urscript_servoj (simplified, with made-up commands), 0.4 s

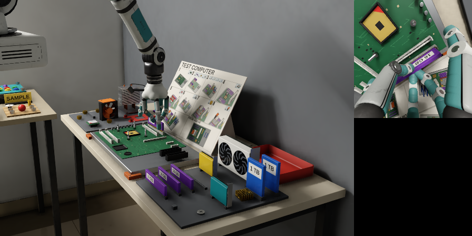R joints -13 71 74 1 33 22, 665 142 68, 3 1 -100, 99 -16 3, 3, tips 0 -9 145, 89 -28 145, 6 8 146, -5 8 145, -89 -29 145. Torso joints 862. Base. Camera -219 -1173 555, 58 76 -29, 80 -60 0
servoj([-0.2254, 1.2388, 1.2866, 0.0139, 0.5826, 0.3764])
rq_move(250)
set_thumb([0.000, -0.009, 0.145])
set_index([0.089, -0.028, 0.145])
set_middle([0.006, 0.008, 0.146])
set_ring([-0.005, 0.008, 0.145])
set_little([-0.089, -0.029, 0.145])
set_torso([0.862])
set_base([0.000, 0.000, 0.0000])

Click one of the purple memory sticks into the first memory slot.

servoj([-0.2227, 1.2931, 1.2473, 0.0222, 0.5683, 0.3667])
rq_move(201)
set_thumb([0.000, 0.025, 0.113])
set_middle([-0.014, -0.020, 0.117])
set_ring([0.014, -0.019, 0.117])
set_little([-0.089, -0.028, 0.145])
set_base([0.000, 0.000, -0.0001])
